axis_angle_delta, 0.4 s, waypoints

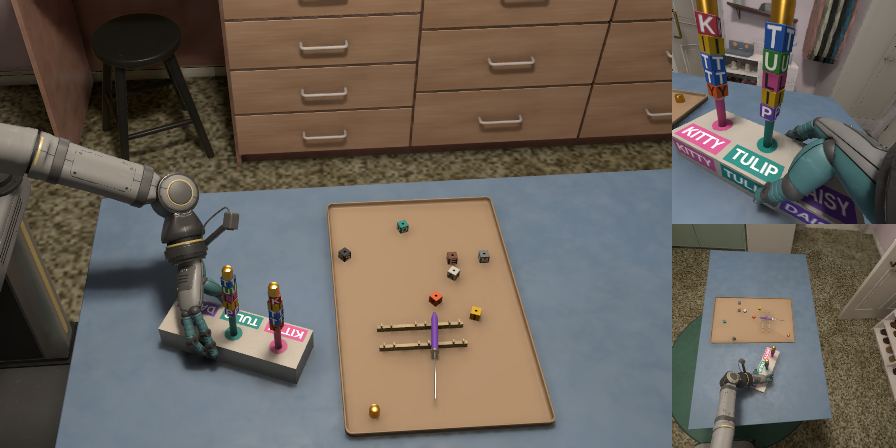R 289 562 872, 22 51 -84, 92 -38 1, 71, tips 13 1 105, 18 87 105, 3 82 105. Base. Camera 1036 684 1852, -70 5 -71, 7 100 0

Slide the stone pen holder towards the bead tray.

position: -0.5 0.2 -0.1; rotation: 0.11 0.96 0.26 0.6; gripper: 5.6; thumb: 0.0 3.3 -0.3; index: -0.1 -2.3 0.4; middle: 0.0 -1.4 -0.1
base: 0.0 0.0 0.0
